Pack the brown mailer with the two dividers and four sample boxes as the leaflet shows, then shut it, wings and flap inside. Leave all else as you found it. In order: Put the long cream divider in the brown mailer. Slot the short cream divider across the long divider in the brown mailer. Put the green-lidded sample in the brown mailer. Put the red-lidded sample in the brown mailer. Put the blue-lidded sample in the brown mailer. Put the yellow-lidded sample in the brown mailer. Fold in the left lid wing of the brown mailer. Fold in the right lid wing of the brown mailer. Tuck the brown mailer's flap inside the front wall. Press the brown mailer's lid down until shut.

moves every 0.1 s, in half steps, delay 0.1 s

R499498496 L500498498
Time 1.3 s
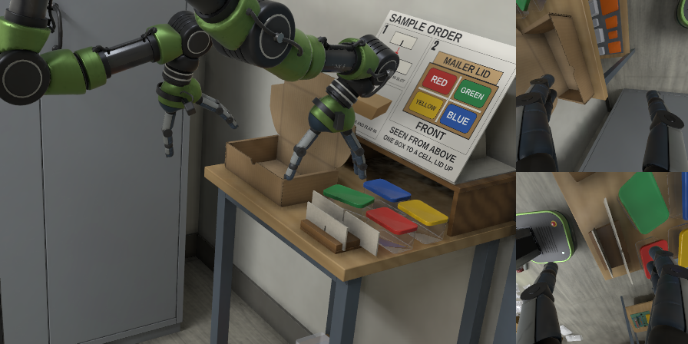C522 R544643604500600500596500527126t500425646i512574647m488574647e503564549 L480642643539588528413545480126t500575645i512426647m488426647e399598588

R509510485502512493500 L507496486501516498500
R527530466504528483500 L518490466500538492500
R527532452510538475500 L525486452501554489500
R515514447517534471500 L526486448501556489500
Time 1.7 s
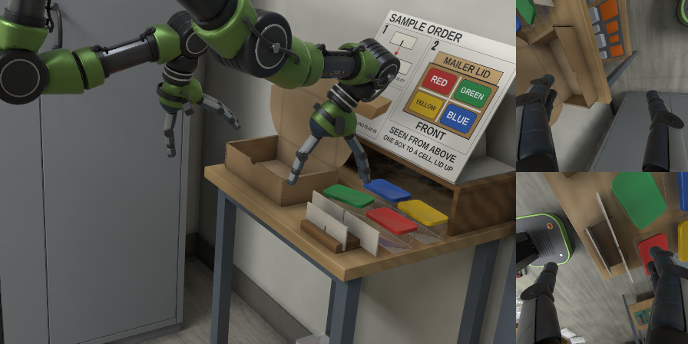C522 R547645601505600501598495518126t500425646i512574647m488574647e502567546 L482642640544587523412547490126t500575645i512426647m488426647e398598588

R497494447523526469500 L523486453504554491500
R487482448525520469500 L522488457504550491500
R484478446525518469500 L523488459504548493500
R484474428525528469500 L532486448503562495500
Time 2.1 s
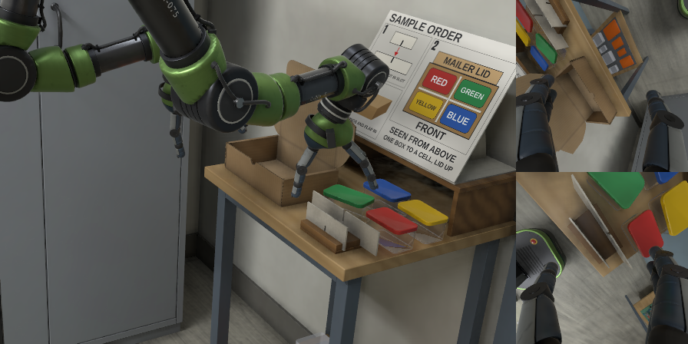C522 R548645593523597511597477501126t500425646i512574647m488574647e490585531 L486640633554584510416552517126t500575645i512426647m488426647e394597588

R485470399527546468500 L546480429501584498500
R487468367523562476500 L558474411502604501500
R493468349515572488500 L564470401505616503500
R499470343510578499500 L565470399507620504500
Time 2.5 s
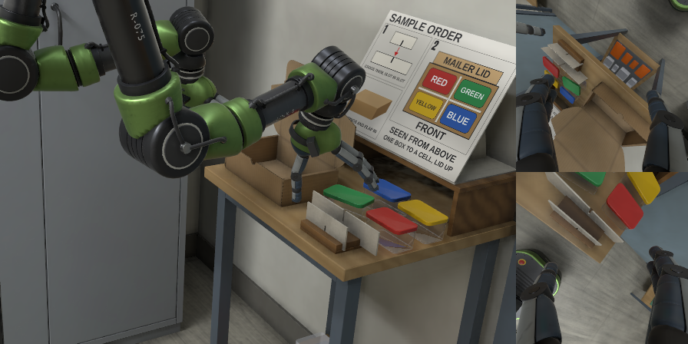C522 R546640577541590515589463473126t500425646i512574647m488574647e474597513 L494637621553584485434552554126t500575645i512426647m488426647e395598592

R501474343504580507500 L565470399510620506500
R503476342503584512500 L566470401510620506500
R501474343503584514500 L565470399512620507500
R501474343504588516500 L562470402517618502500
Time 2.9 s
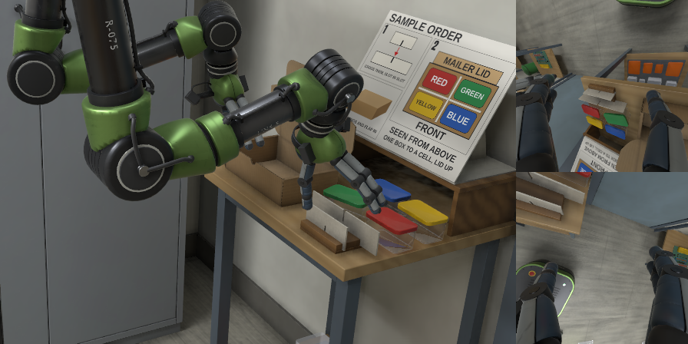C522 R546636551541591499569468435126t500425646i512574647m488574647e463601501 L504632603530587460482546587126t500575645i512426647m488426647e407601599

R501474343504590517500 L560472402521618493500
R501474343506592517500 L556472405525616483500
R501474341507594519500 L553474408529614474500
R503474340509596518500 L553474408531610467500
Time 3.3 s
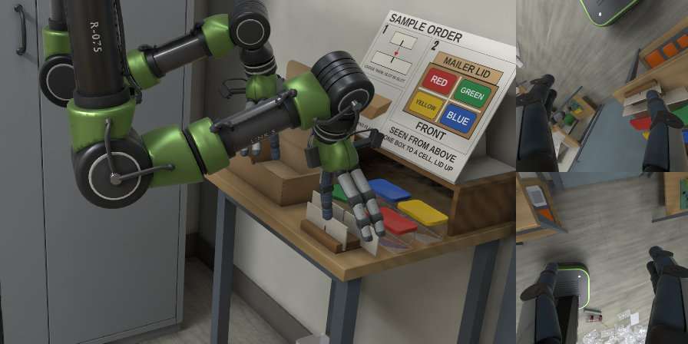C522 R546632525527595485531477408126t500425646i512574647m488574647e457602497 L514628587506591460543534584126t500575645i512426647m488426647e421602601

R503474340509596520500 L551474409533610467500
R503474340513600517500 L550476413533600469500
R503474340514602515500 L544478423532588471500
R502472338518606508500 L533482442526564479500
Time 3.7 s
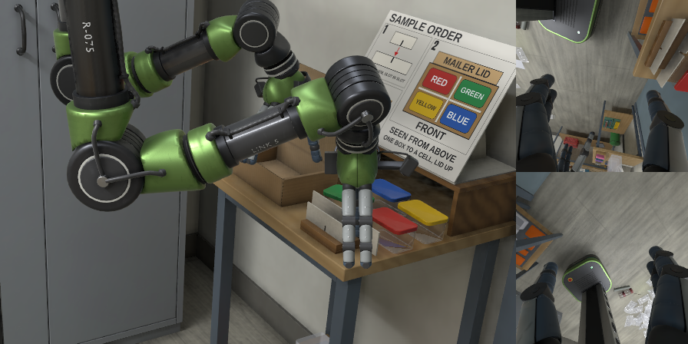C522 R546628499507598482480484403126t500425646i512574647m488574647e458602494 L522624573502597476588510547126t500575645i512426647m488426647e428602599

R500472339523610500500
R498474348523606494500 L505494486
R497476367521594493500 L498498499500504498500
R498482403515568494500
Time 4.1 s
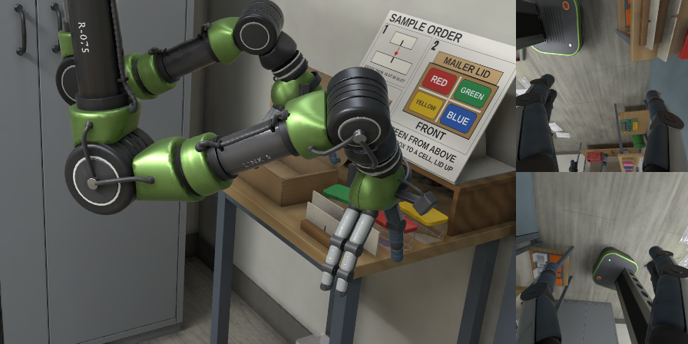C522 R546624474499600495428495431126t500425646i512574647m488574647e459601492 L526622567504599484596500527126t500575645i512426647m488426647e431601597

R498490445
R500496477502516500500
hold
hold
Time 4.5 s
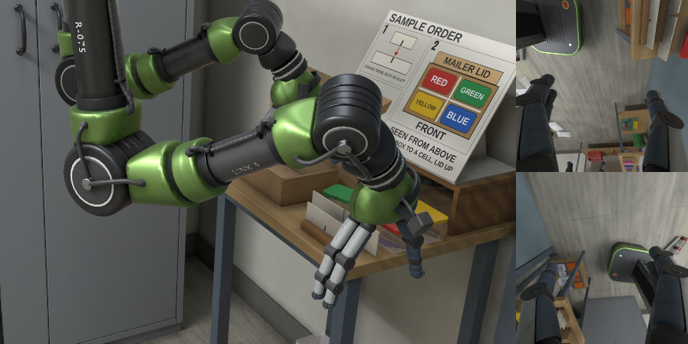C522 R546622464500600500414500449126t500425646i512574647m488574647e460601490 L526622567504598483596500527126t500575645i512426647m488426647e431601598

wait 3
R496498501 L496498501
R496496501
L496498501
hold
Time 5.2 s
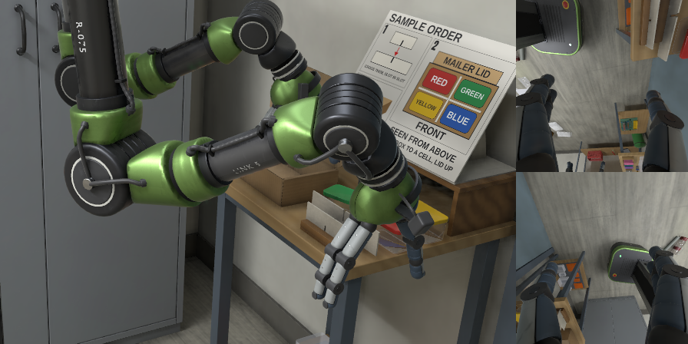C522 R546622464500600500414500449126t500425646i512574647m488574647e460601490 L526622567504598483596500527126t500575645i512426647m488426647e431601598

R497498503
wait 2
B500501500
B501506503
B503516508
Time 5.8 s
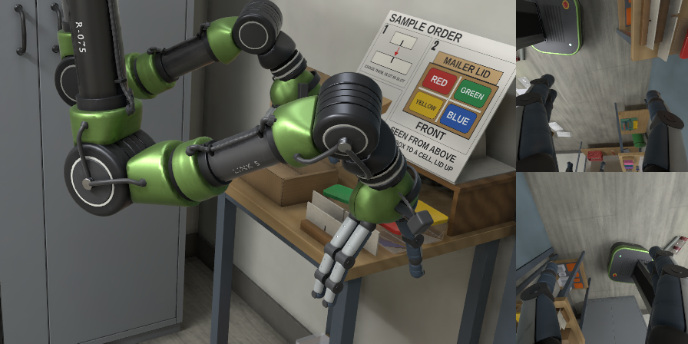C522 R546622464500600500414500449126t500425646i512574647m488574647e460601490 L525622568504598483596500527126t500575645i512426647m488426647e431601598

B506528514
B508539520
B510548524
B511556528
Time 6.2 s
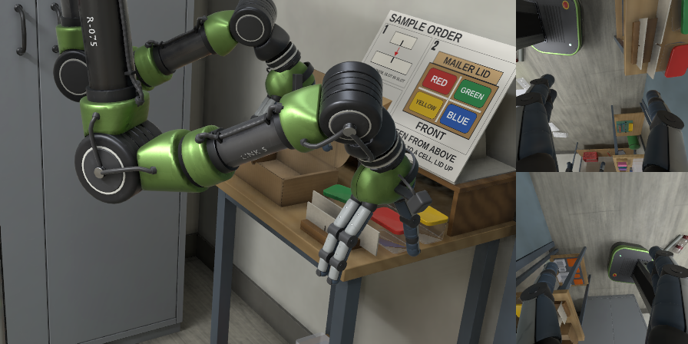C522 R548622483500600500417500445126t500425646i512574647m488574647e461601503 L523622585505599484595500531126t500575645i512426647m488426647e428601609

B511562531
B511565533
B512566533
L496498499 B512566533
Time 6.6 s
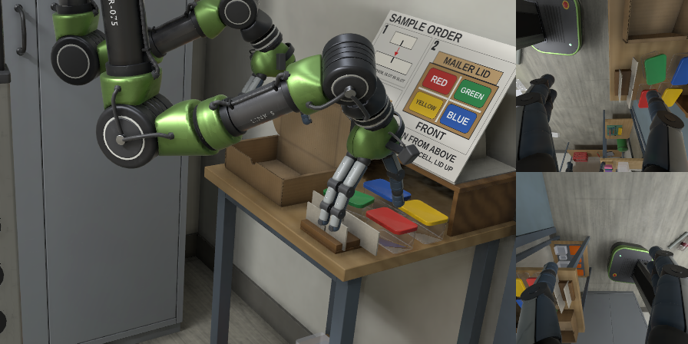C522 R550622523500600500422500437126t500425646i512574647m488574647e461601532 L516622622507598484592501540126t500575645i512426647m488426647e419601636

B511564532
B511559530
B510552527
B509545523
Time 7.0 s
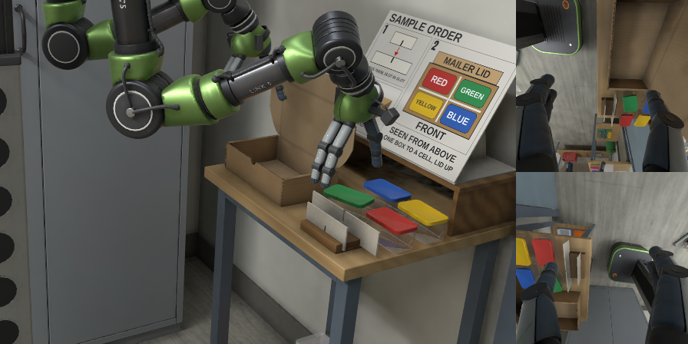C522 R549622563500600500428500431126t500425646i512574647m488574647e459601564 L505622658508598484588501548126t500575645i512426647m488426647e407601663

L499498494502500500500 B507535518
B505525512
B502513506
hold
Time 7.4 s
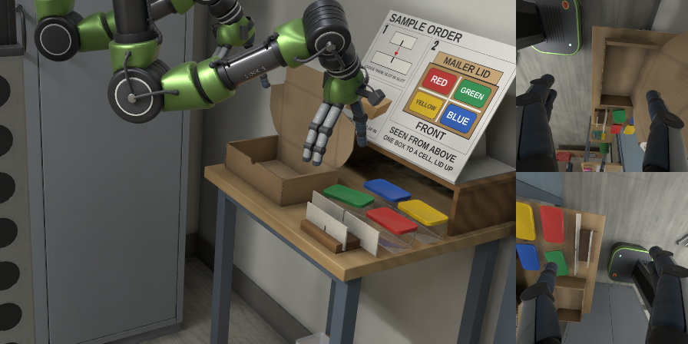C522 R546622583500600499431499427126t500425646i512574647m488574647e457601582 L498622677509598485585500552126t500575645i512426647m488426647e399601678

hold
hold
L500500500
hold
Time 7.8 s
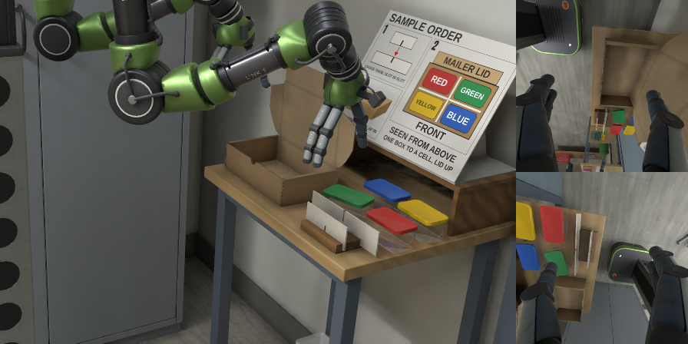C522 R547622581500600500431500427126t500425646i512574647m488574647e457601583 L498622675509599486585500552126t500575645i512426647m488426647e398601679

hold
hold
hold
hold
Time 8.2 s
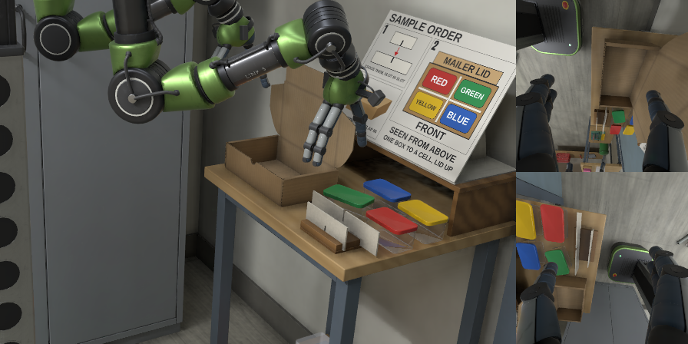C522 R546622583500600500432500427126t500425646i512574647m488574647e457601583 L498622676509598485585500552126t500575645i512426647m488426647e399601679

hold
hold
hold
L516506482496500499500t500496500i500504500m500504500
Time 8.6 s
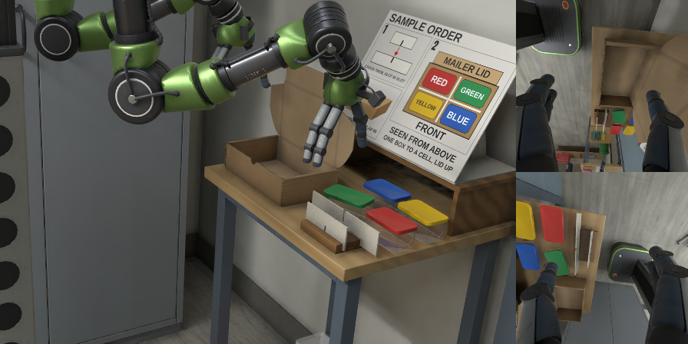C522 R546622582500600500431500427126t500425646i512574647m488574647e457601583 L498622676509599485585500552126t500575645i512426647m488426647e399601679

L535514458491500498500t500488500i500512500m500512500
L559522431486502495500t500488500i500512500m500512500
L573526413484502494500t500489500i500511500m500511500
L583530405482502492500t500489500i500511500m500511500
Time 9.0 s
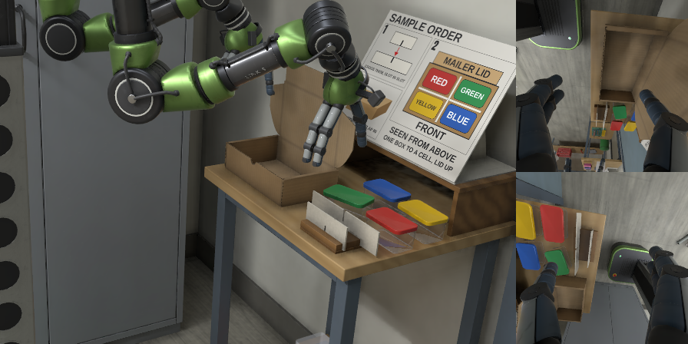C522 R546622582500600500431500427126t500425646i512574647m488574647e457601583 L505625669510598481585502552108t500564646i512438647m488438647e402601678

L584530400480502493500t500489500i500511500m500511500
L586530400478502493500t500489500i500511500m500511500
L586530400478502493500t500489500i500511500m500511500
L586532400480502493500t500489500i500511500m500511500
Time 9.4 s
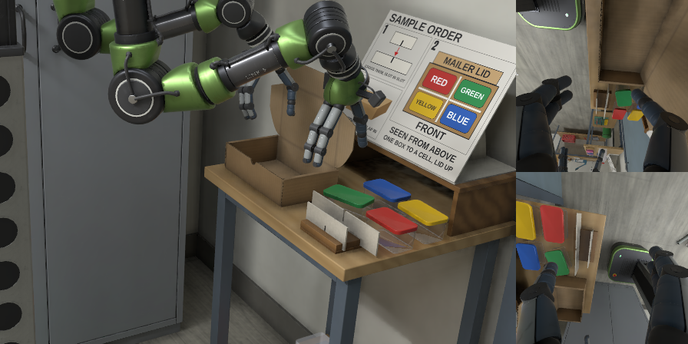C522 R546622582500600500431500427126t500425646i512574647m488574647e457601583 L519630652513595470586505551082t500551646i512451647m488451647e412599675

L586532402480500493500t500489500i500511500m500511500
L584534400480500493500t500489500i500512500m500512500
L585536402480500493500t500488500i500512500m500512500
L578546402482502494500t500488500i500512500m500512500
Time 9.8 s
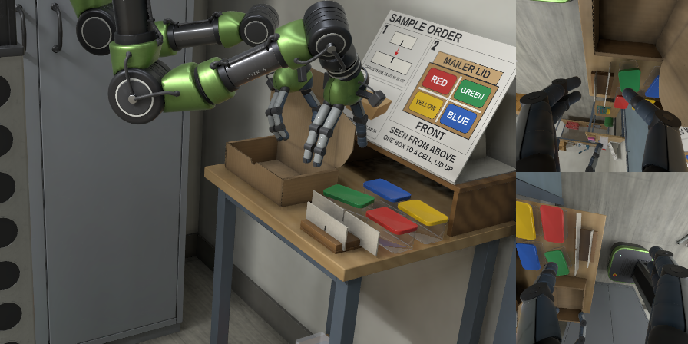C522 R546622582500600500431500427126t500425646i512574647m488574647e456601583 L533636635515590459587508549055t500537646i512464647m488464647e424594671

L573554405486502493500t500487500i500513500m500513500
L561558416t500487500i500513500m500513500
L547554432t500496499i500503499m500503499
L526538456t500486495i500511497m500511497
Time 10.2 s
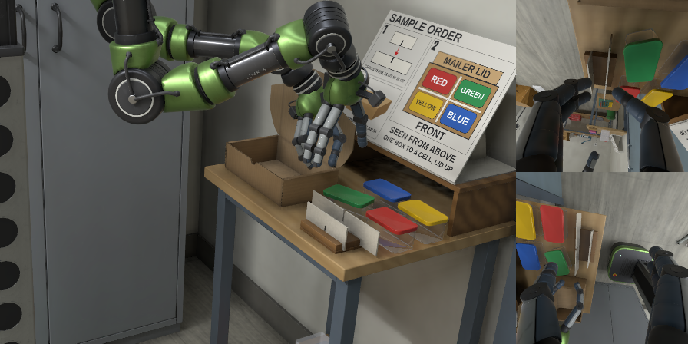C522 R546622582500600500431500427126t500425646i512574647m488574647e456601583 L545644620517587453587509548026t500522646i512479647m488479647e437587664

Lt500496499i500503499m500503499
L500506494t500486495i500511497m500511497
Lt500502502i500500501m500500501
Lt500496499i500504499m500504499
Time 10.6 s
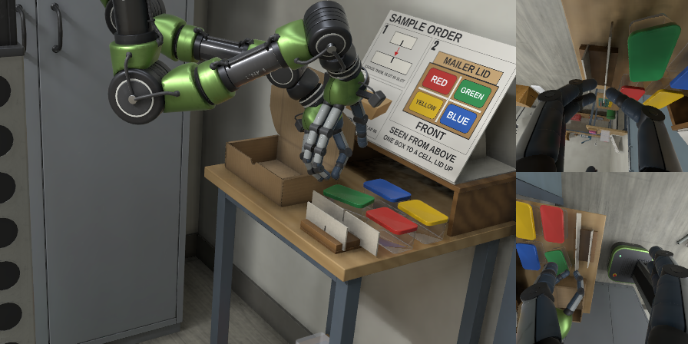C522 R546622582500600500431500427126t500425646i512574647m488574647e456601583 L548648616517586453587509548008t500511642i512486645m488486645e442584661

Lt500488495i500510497m500510497
Lt500504502i500498501m500498501
hold
L498498500498500500500i500493503m500493503
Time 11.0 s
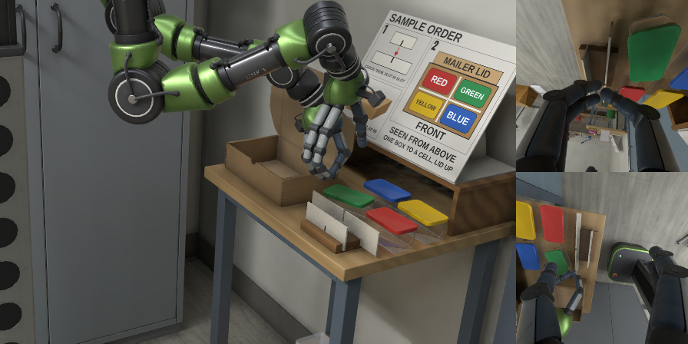C522 R546622582500600500431500427126t500425646i512574647m488574647e456601583 L548648616517586453587509548003t500509643i512489645m488489645e442584661

hold
hold
hold
Rt500504500i500496500m500496500 L496516501t500499500
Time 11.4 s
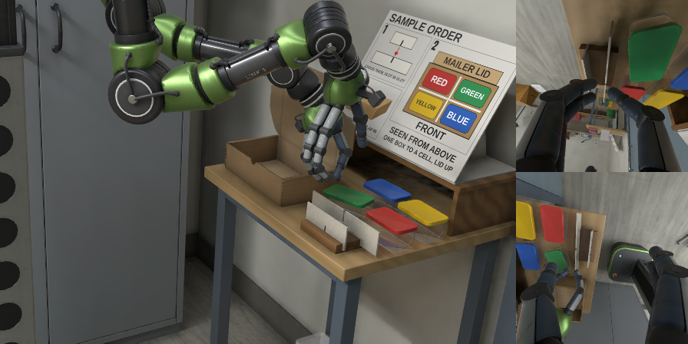C522 R546622582500600500431500427126t500425646i512574647m488574647e456601583 L548648616517586452587509548015t500517645i512484647m488484647e442583661

Rt500512500i500488500m500488500 L496534501t500496499i500503499m500503499
L494552501t500499500i500501500m500501500
Rt500511499i500489499m500490499 L494558501t500495498i500504499m500504499
Rt500511500i500489500m500489500 L494554501502498500500t500501500i500500501m500500501
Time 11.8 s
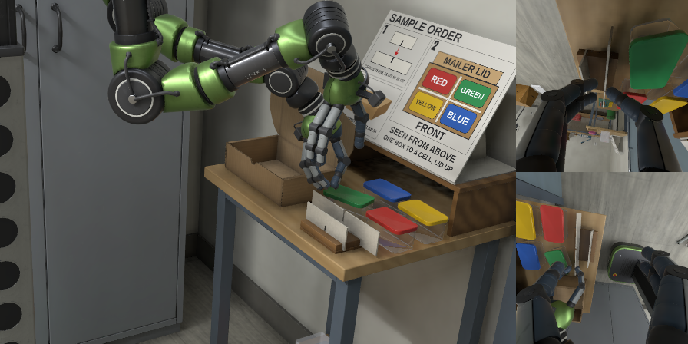C522 R546622582500600500431500427109t500436646i512562647m488562647e456601583 L548654616517586452587510548011t500514645i512486646m488486646e443583661

Rt500511500i500489500m500489500 L496548501
Rt500512500i500488500m500488500 L496538501t500502501i500499500m500499500
Rt500511500i500489500m500489500 L496528501
Rt500511500i500488500m500488500 L496516501
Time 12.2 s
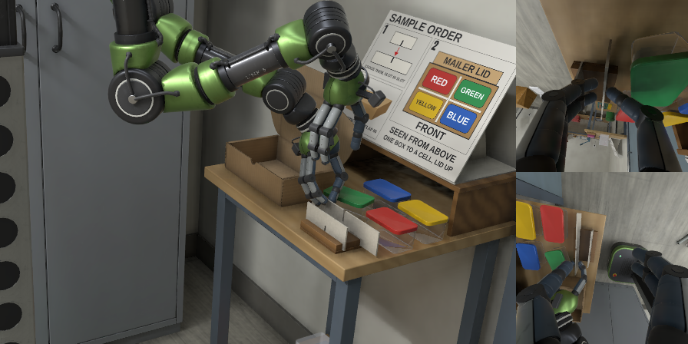C522 R546622582500600500431500427082t500450646i512549647m488549647e456601583 L548662616517586453587509549012t500515645i512486647m488486647e446580660

Rt500512500i500488500m500488500
Rt500512500i500488500m500488500
Rt500512500i500488500m500488500
Rt500512500i500488500m500488500
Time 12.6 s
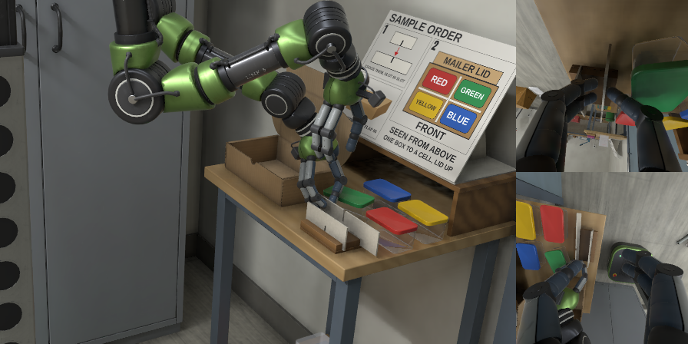C522 R546622582500600500431500427054t500464646i512535647m488535647e456601583 L547664616517586453587509549012t500515645i512486646m488486646e447579659

Rt500512500i500488500m500488500
Rt500505499i500496499m500496499
Rt500515495i500489497m500488497
Rt500503499i500498499m500498499 L499496502
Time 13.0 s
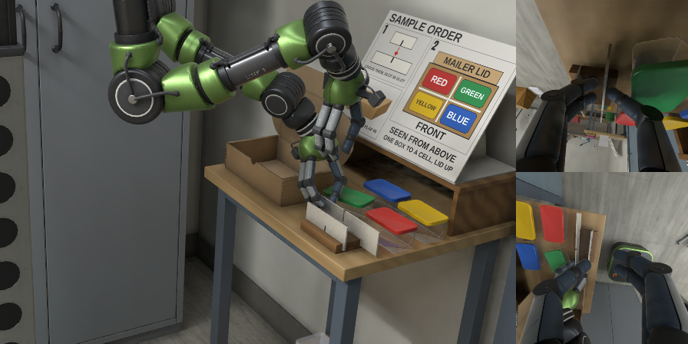C522 R546622582500600500431500427031t500476645i512524646m488524646e456601583 L548664616517586453587509549012t500515645i512486646m488486646e447579659

Rt500512496i500490497m500490497
Rt500497502i500501501m500501501
Rt500504500i500496500m500496500 L498498500
Rt500495503i500504502m500504502
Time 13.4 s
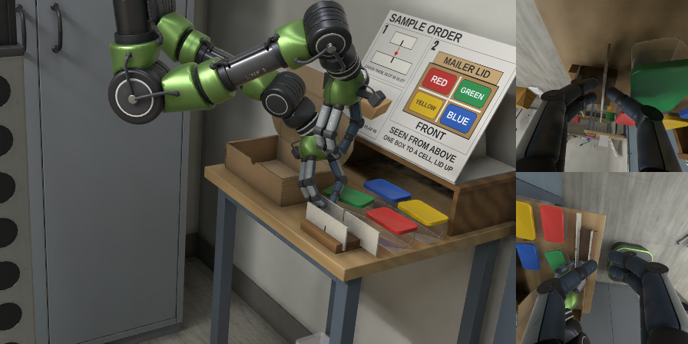C522 R546622582500600500431500427017t500484643i512517645m488518645e456601583 L548664616517586453587509549012t500515645i512486646m488486646e447579659

Rt500496501i500502501m500502501
Rt500495501
Lt500495500i500504500m500504500
L499498502
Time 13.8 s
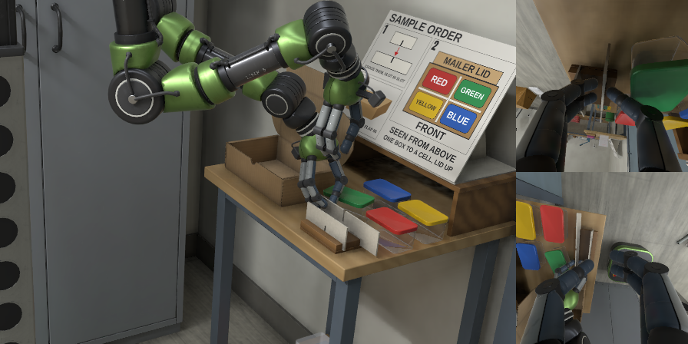C522 R546622582500600500431500427023t500479645i512519646m488519646e456601583 L548664616517586453587509549011t500515645i512486646m488486646e447579659

L501498504t500495500i500504500m500504500
Lt500495500i500504500m500504500
L499488502t500495500i500504500m500504500
L496474501t500498500i500504500m500504500
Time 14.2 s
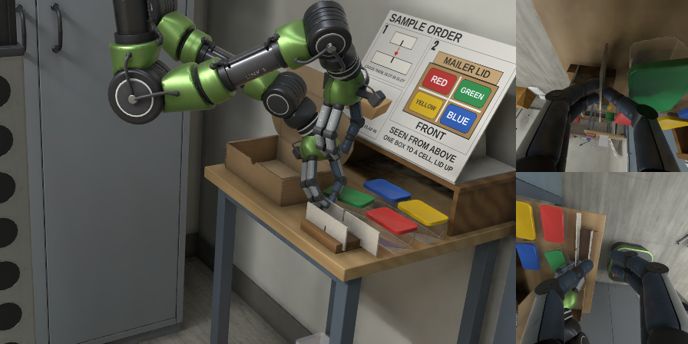C522 R546622582500600500431500427024t500479645i512519646m488519646e456601583 L548664616518586453587509549001t500509646i512491647m488491647e448578659

L496448501t500497498i500502499m500502499
L496416499t500492496i500505497m500506497
L492396508t500487493i500509495m500509495
L484386525t500487493m500510495
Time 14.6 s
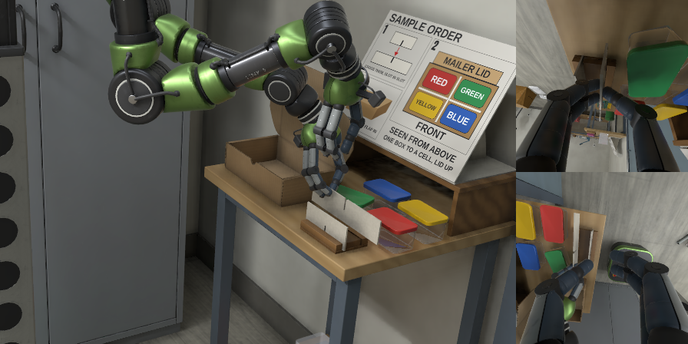C522 R546622582500600500431500427024t500479645i512519646m488519646e456601583 L548655616518586453587509549000t500508645i512492646m488492646e444581660

L471408555i500510496
L456444587t500488494
L444476613
L437494627
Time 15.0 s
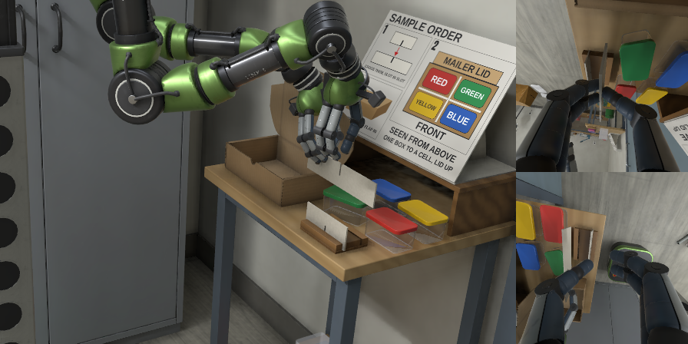C522 R546622582500600500431500427024t500479645i512519646m488519646e456601583 L544641626518586453587509549000t500507644i512492646m488492646e436588665

R496508509498502500500 L436500630
R494528524499508502500 L434504630
R490552544497516505500 L436504630
R487574561495522505500 L436504630
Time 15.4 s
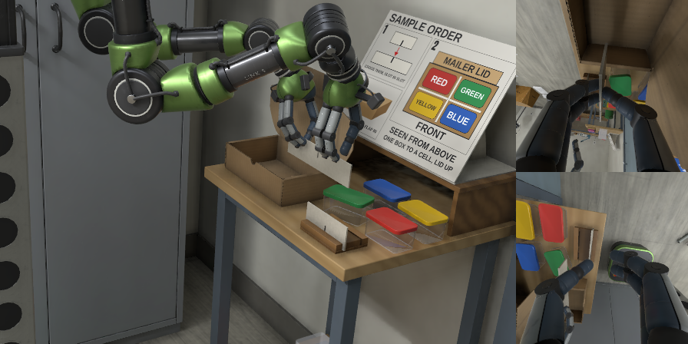C522 R546625584499600499430499429024t500479645i512519646m488519646e456601584 L534641647518586453587509549000t500507644i512492646m488492646e424595674

R485586572493524506500 L436502630
R484592576491526506500 L436502630
R486588574493524506500 L440502622
R488578565493522506500 L447502608
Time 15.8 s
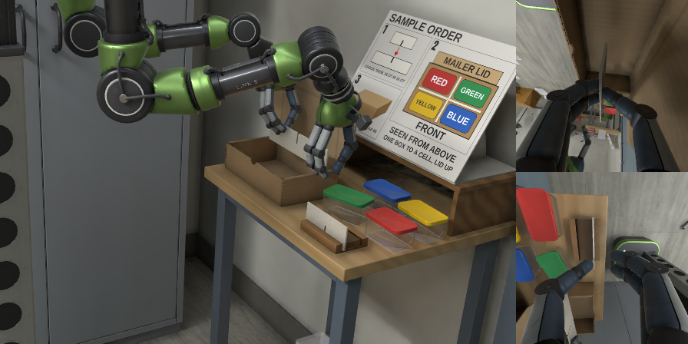C522 R544639596494600496421493439024t500479645i512519646m488519646e450602585 L524642668518586453587509549000t500507644i512492646m488492646e414599680

R490558548497516503500 L459502581
R493532529498510500500 L474502546
hold
R497502503500502500500
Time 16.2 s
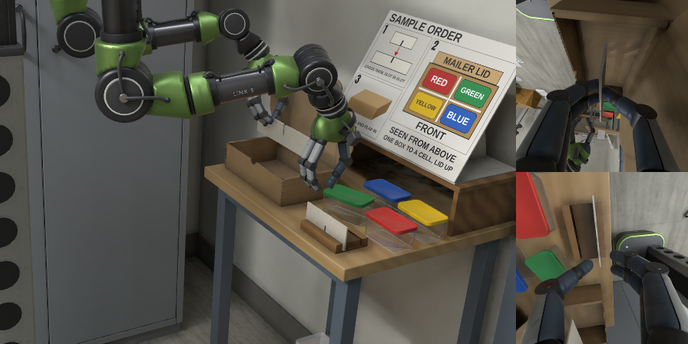C522 R543648603491599494416490447024t500479645i512519646m488519646e448602585 L518643681518586453587509549000t500507644i512492646m488492646e408600683

hold
hold
hold
L498498500
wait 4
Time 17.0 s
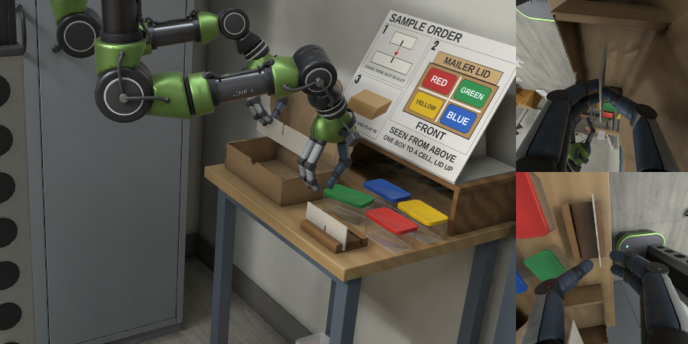C522 R543648603491599494416489447024t500479645i512519646m488519646e448602585 L518643681517586453587509549000t500507644i512492646m488492646e408600683

R498516500 L498518500
R498534500 L498540500502502500500
R498552500 L496566501
R498560499 L498582500
R498558499 L498588500502500500500t500489495
